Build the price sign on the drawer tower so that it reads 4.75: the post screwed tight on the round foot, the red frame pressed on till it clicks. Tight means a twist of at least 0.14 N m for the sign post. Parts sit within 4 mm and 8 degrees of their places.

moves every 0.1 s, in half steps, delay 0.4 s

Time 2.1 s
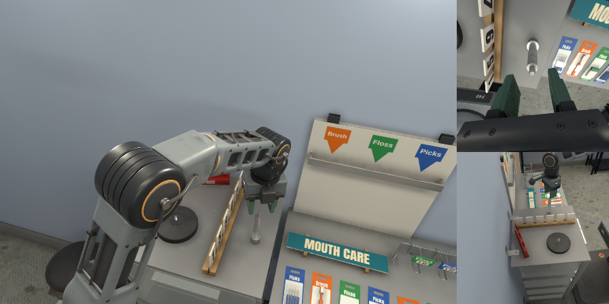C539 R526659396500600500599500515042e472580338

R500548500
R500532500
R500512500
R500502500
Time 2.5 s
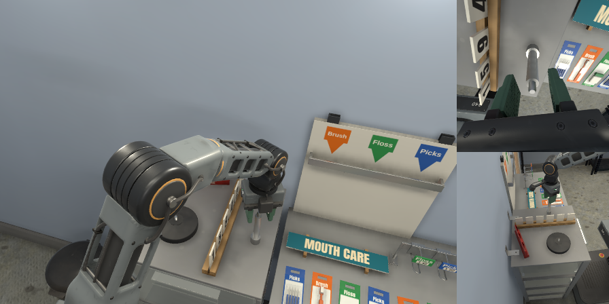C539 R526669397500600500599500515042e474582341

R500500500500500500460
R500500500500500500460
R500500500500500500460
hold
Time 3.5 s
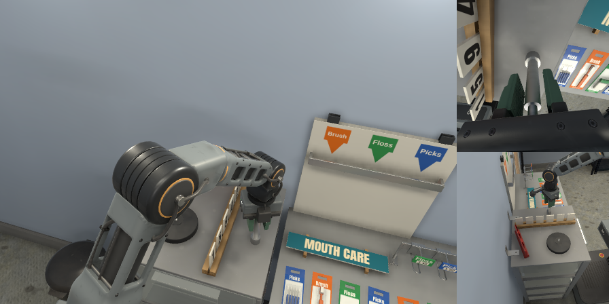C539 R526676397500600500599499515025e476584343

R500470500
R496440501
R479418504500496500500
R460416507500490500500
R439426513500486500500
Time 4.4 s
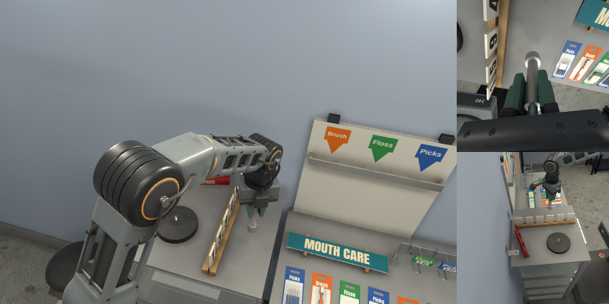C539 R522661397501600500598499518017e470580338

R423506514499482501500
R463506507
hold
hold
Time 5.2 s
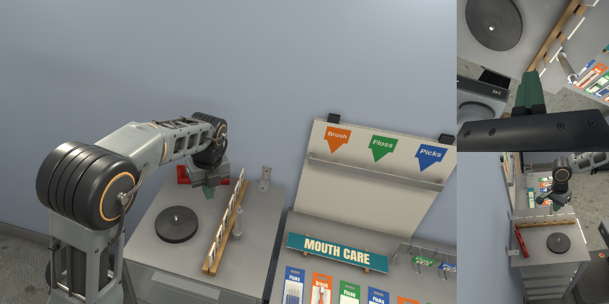C539 R493654403501600500592499539000e458575332

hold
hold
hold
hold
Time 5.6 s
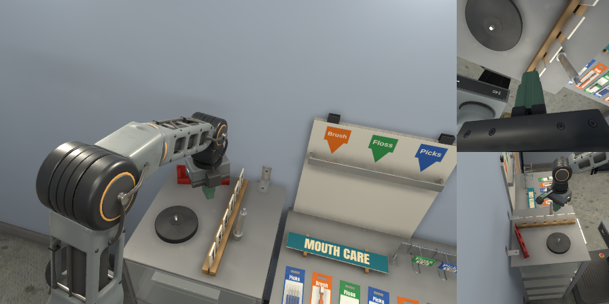C539 R493654403501600500592499539000e458575332

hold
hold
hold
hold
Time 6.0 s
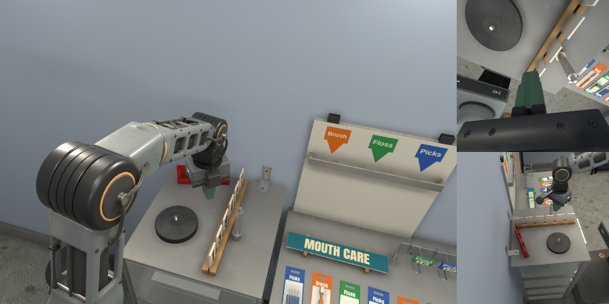C539 R493654403501600500592499539000e458575332

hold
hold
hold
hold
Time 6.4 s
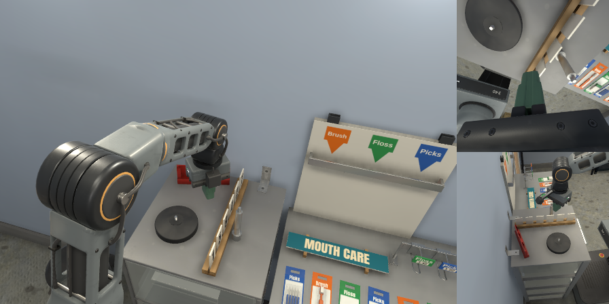C539 R493654403501600500592499539000e458575332

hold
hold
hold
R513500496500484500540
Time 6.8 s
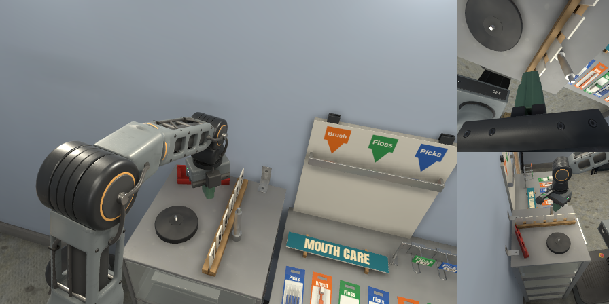C539 R493654403501600500592499539000e458575332

R527502494500466500540
R541502492500450500540
R548502490500440500540
R551502490500438500534
R551506490500436500500
R546508490500442500500
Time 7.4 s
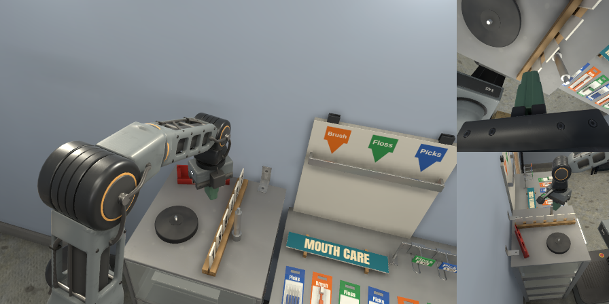C539 R495654403501600500588499547000e458575332

R541510492500448500500
R530514494500462500500
R520516495500476500500
R509512497500488500500
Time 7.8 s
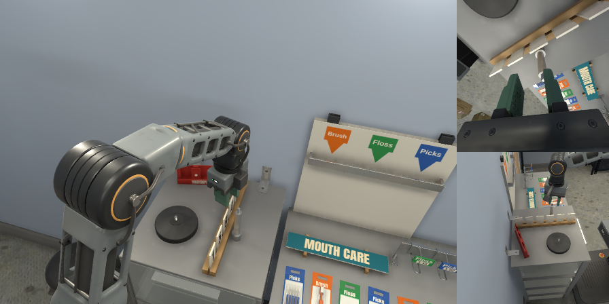C539 R506655400501600500555499583035e462576334

hold
hold
R500498500
hold
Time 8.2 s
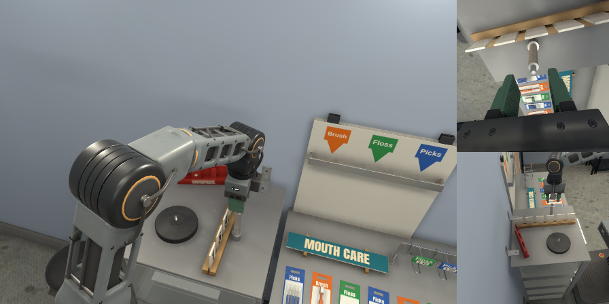C539 R513657399501600500530499595042e466578336

hold
R499524501
R497550503
R498564504
R499564501
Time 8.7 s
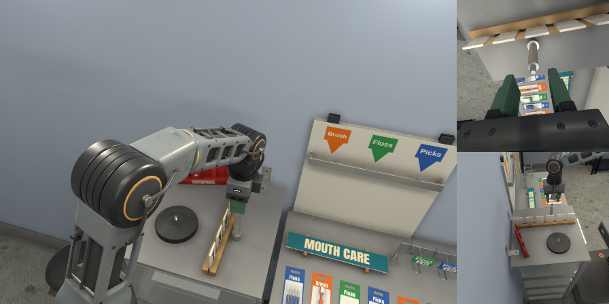C539 R513658399501600500527499596042e466578336

R499554499
R499544499
R500524500
hold
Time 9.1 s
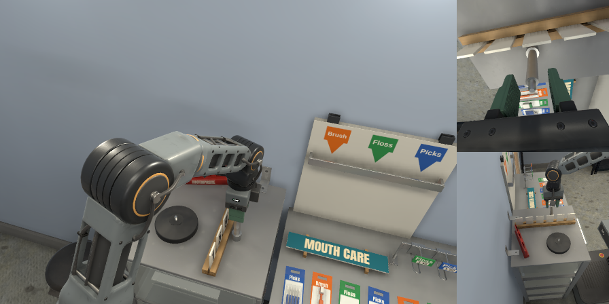C539 R513669399501600500527500596042e468579339

hold
R500500500499500499460
R500500500499500499460
R500500500500500500460
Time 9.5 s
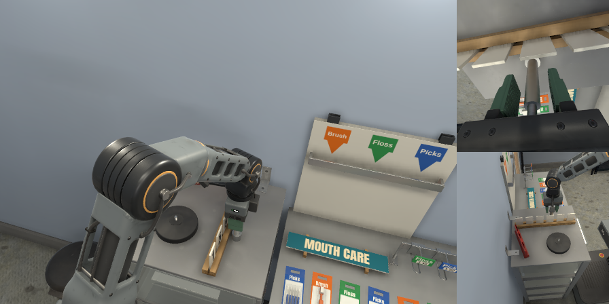C539 R513676399501600500527499596042e470581342

hold
hold
R500500500500500500464
hold
hold
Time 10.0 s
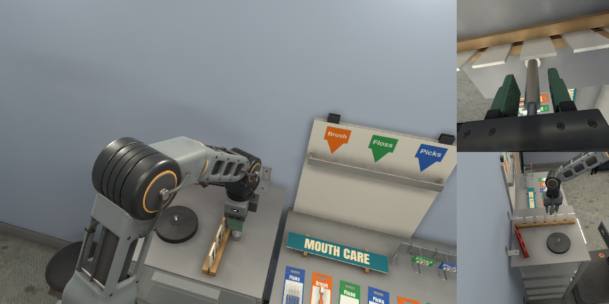C539 R513676399501600500527500596042e470581342

hold
hold
hold
hold
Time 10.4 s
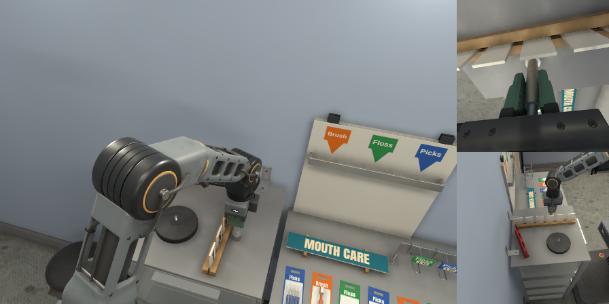C539 R513676399501600500527500596017e470581342

R500470500
R500440500
R499416501
R494408503500498500500
R477410505500494500500
R459424508500488500500
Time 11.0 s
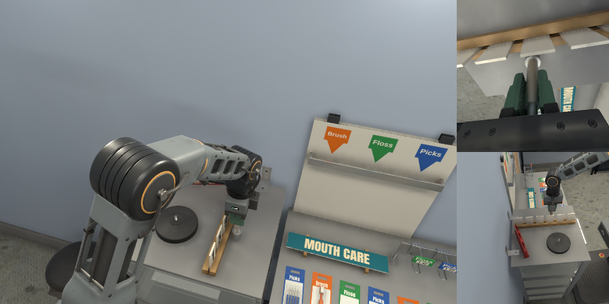C539 R513672399501600500527500596017e470581341

R433452513500480500500
R416484515499476501500
R407506518499474501500
R407518518500474500500
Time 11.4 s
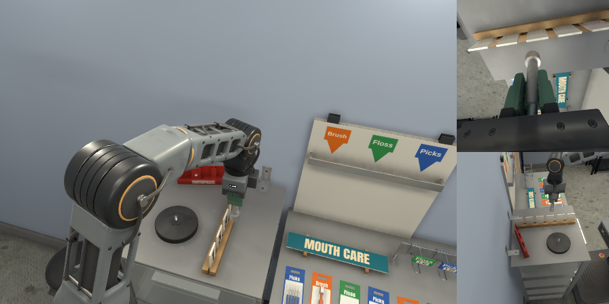C539 R510653400501600501524499597017e464577335

R409530517500472500500
R413536515501474501500
R429538515501480501500
R442536511500484500500
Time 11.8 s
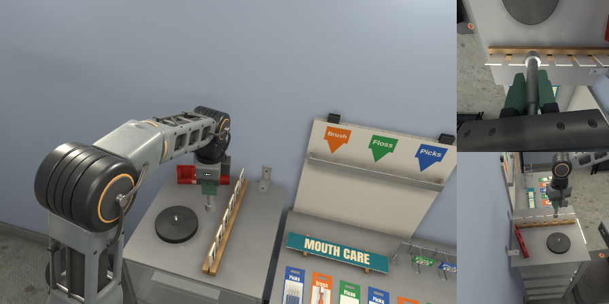C539 R492651404501600500507500600017e458575331

R460532507500488500500
R474528505500492500500
R490516501
R497506500
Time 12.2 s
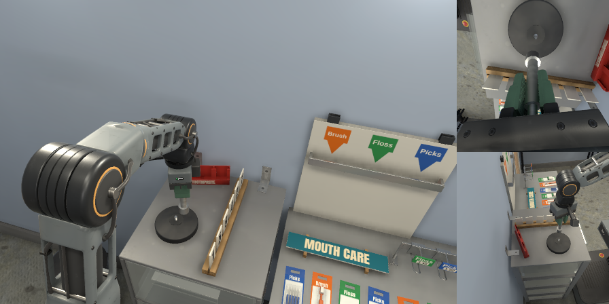C539 R475658407501600500489500599017e454575332

hold
hold
R501506504
R501512507
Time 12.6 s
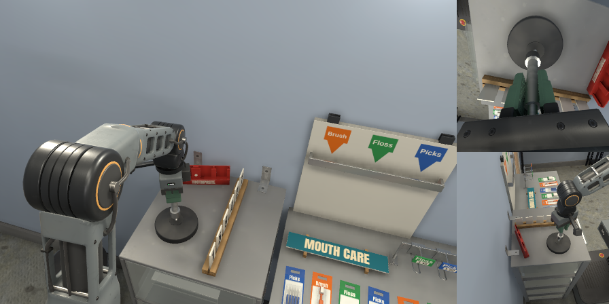C539 R470663408502600500484500599017e453575334

R500514506
R500514503
R500516500
R500516500
hold
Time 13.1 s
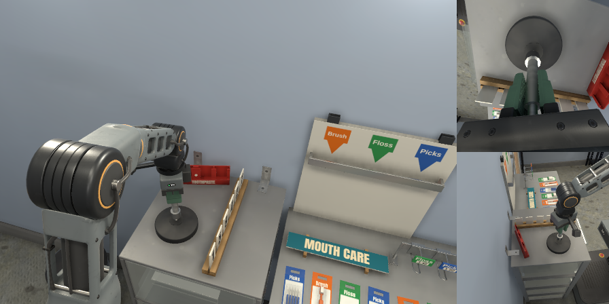C539 R470665409502600500484500599017e453576335

hold
R500502500
hold
R500502500500502500500
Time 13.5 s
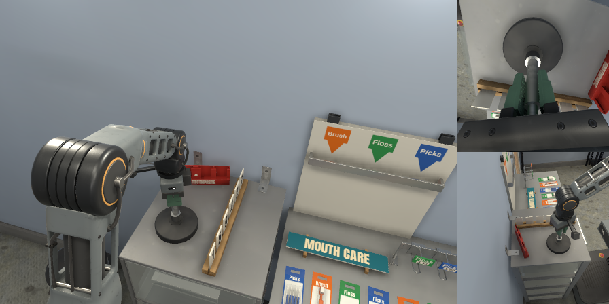C539 R470668409501600501484499599017e453576337

R500502500500522500500
R500502500500548500500
R500502500500576500500
R500502500501598499500
R500502500501608499500
R500502500501608499500
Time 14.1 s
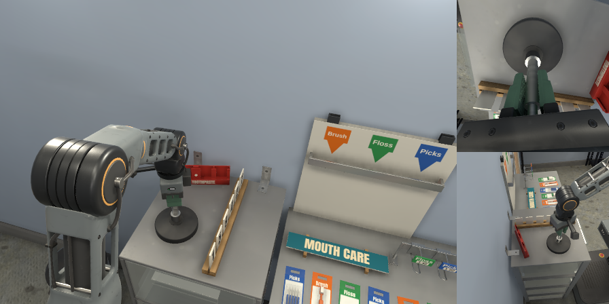C539 R470668409501600501487499599017e453576337

R500502500501610499500
R500502500501610499500
R500502500501608499500
R501502501503610497500
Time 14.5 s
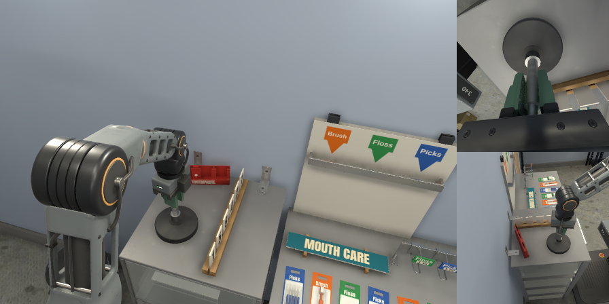C539 R470668409501600500554499584017e453576337

R501502501503612497500
R501502501503612497500
R501502501503610497500
R501502501502610496500
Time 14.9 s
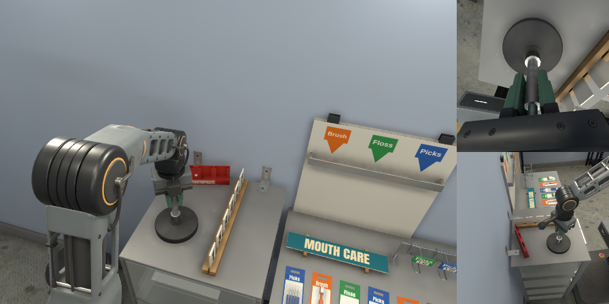C539 R470668409501600500596499529017e453576337

R503502500502610496500
R503502500502608496500
R503502500500610497500
R503502500500612497500
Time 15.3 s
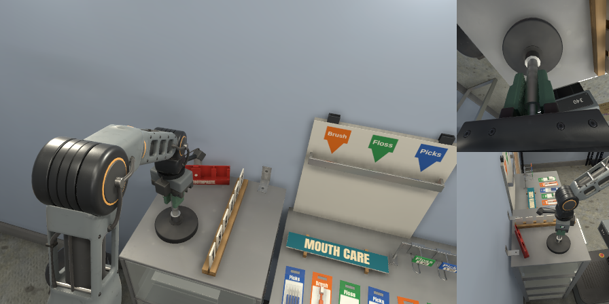C539 R470668409500600500581500441017e453576337

R501502499500610497500
R501502499500608497500
R501502499500610497500
R501502499500610497500
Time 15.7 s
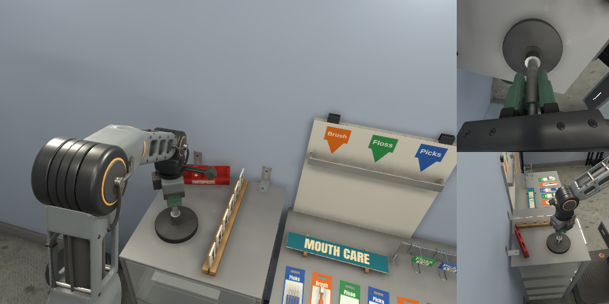C539 R470668409500600500513500401017e453576337

R501502499500608497500
R501502499500606497500
R501502499500588497500
R501502499500562497510
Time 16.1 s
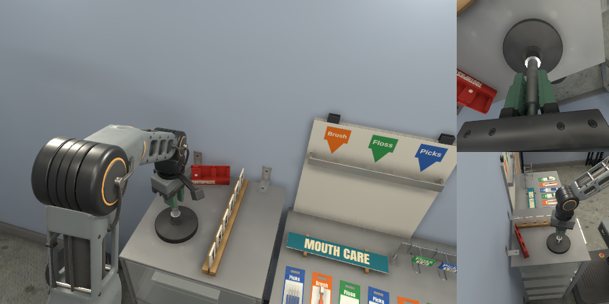C539 R470668409500600501436501423017e453576337

R501502499500534497509
hold
hold
hold
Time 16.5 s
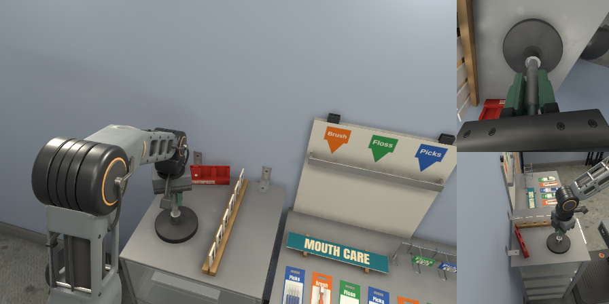C539 R470668409500600501401500487017e453576337

R500500500500500500500
hold
hold
hold
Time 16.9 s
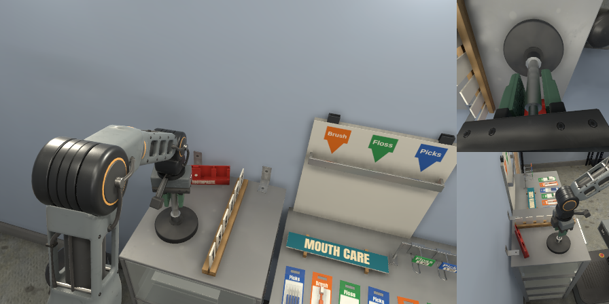C539 R470669409501600501400501503026e453576337

R500500500500476500500
R500500500500450500500
R500500500500422500500
R500500500500400500500
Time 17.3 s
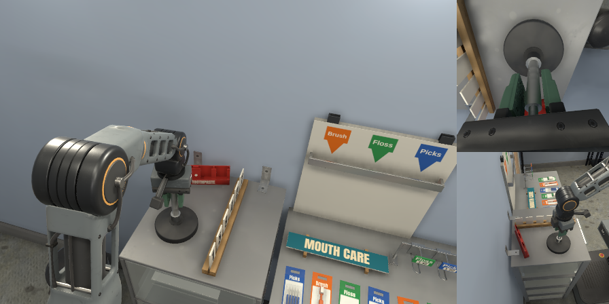C539 R470669409501600501400501503026e453576337

R500500500500390500500
R500500500497390500500
R500500500497386500500
R500500500500386500500
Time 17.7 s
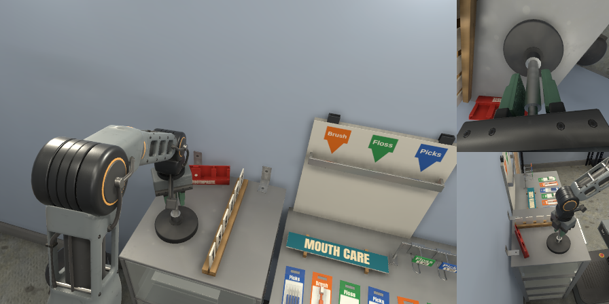C539 R470669409501600501405501469026e453576337

R500500500500388500500
R500498500499390501500
R501500501499388501500
R500500500499388501500
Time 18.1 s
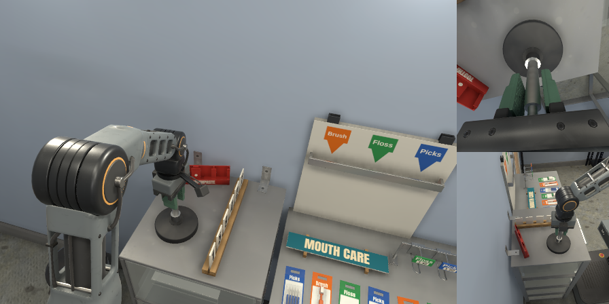C539 R470669409501600500468501405026e453576337

R500500500500388500500
R500500500500388500500
R501500499499388499500
R500500500497388500500
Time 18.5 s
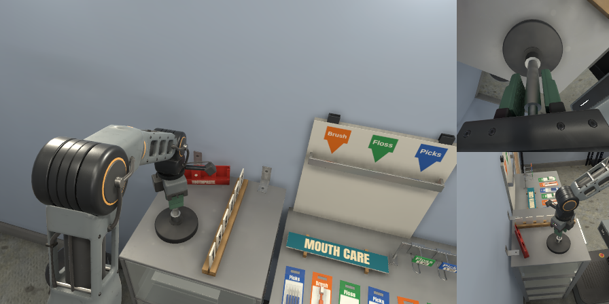C539 R470669409501600501549500413026e453576337

R500500500499388501500
R500500500500388500500
R500500500500388500500
R500500500499388499500
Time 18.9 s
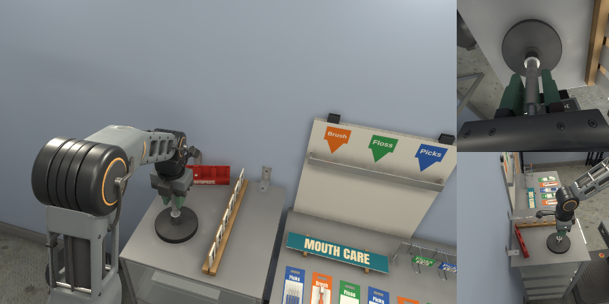C539 R470669409501600501597499478026e453576337

R500500500497388500500
R500500500499388501500
R500500500499388501500
R500500500500388500500
